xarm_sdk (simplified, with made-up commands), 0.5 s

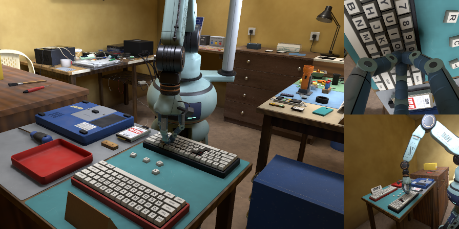R 420 -83 867, 1 0 -100, 11 -99 0, 0, tips 0 -7 147, 5 4 147, -7 4 147. Base. Camera 1238 -121 1257, -93 5 -35, 5 100 3
arm.set_servo_cartesian([419.9, -83.2, 867.0, 179.9, -0.4, 6.5])
arm.set_gripper_position(0)
arm.move_thumb(0.0, -6.9, 147.0)
arm.move_index(5.4, 3.6, 147.1)
arm.move_middle(-7.0, 3.7, 146.8)
base.move(0.0, 0.0, 0.0)

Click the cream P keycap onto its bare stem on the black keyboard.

arm.set_servo_cartesian([420.8, -89.6, 876.6, 180.1, 0.2, 7.5])
arm.set_gripper_position(67)
arm.move_thumb(0.0, -17.1, 146.2)
arm.move_index(13.7, 8.7, 146.5)
arm.move_middle(-14.1, 8.9, 145.9)
base.move(-0.1, 0.0, 0.0)
